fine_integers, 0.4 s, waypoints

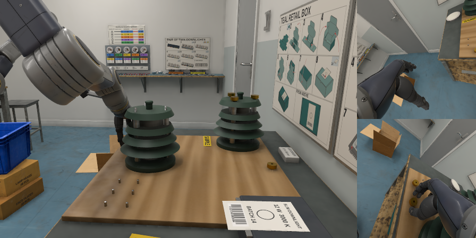R 450 -53 36, 0 0 -100, 86 51 0, 35, tips 15 22 125, 24 71 126, 6 72 126, -10 40 66, -21 39 59. L 435 274 219, 0 0 -100, -100 0 0, 96, tips 15 12 123, 21 -106 124, 4 -106 125, -13 -107 122, -28 -104 102. Base. Camera 67 -813 321, 60 76 -25, 79 -62 0
44987,-5344,3572,-15482,-27300,7,3453,1518,2186,12466,2370,7122,12599,615,7157,12569,-970,3982,6637,-2135,3948,5945,43529,27374,21867,22204,-22207,-29,9600,1501,1198,12309,2112,-10566,12423,400,-10620,12530,-1257,-10690,12154,-2817,-10436,10223,0,0,0

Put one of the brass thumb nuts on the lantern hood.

44996,-5390,2950,-15365,-27409,-39,3257,1523,2436,12467,2369,6824,12598,614,6909,12567,-974,4075,6545,-2091,3952,5862,43557,27338,21854,22200,-22213,-23,9600,1501,1198,12309,2112,-10566,12423,400,-10620,12530,-1257,-10690,12154,-2817,-10437,10223,0,16,9
